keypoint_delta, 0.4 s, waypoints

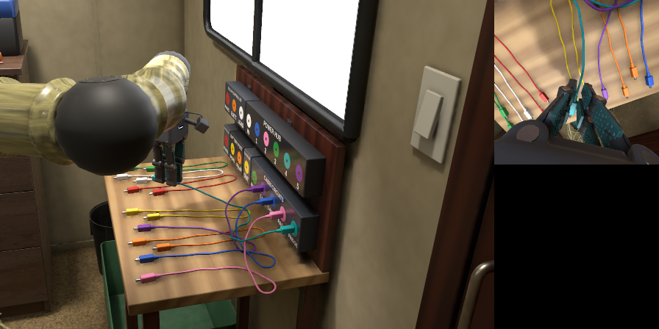R -152 504 1063, -3 100 1, -39 0 -92, 12. Camera 1366, 2 41 91, 100 -4 0

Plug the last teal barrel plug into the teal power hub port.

R556408452510499484497499530
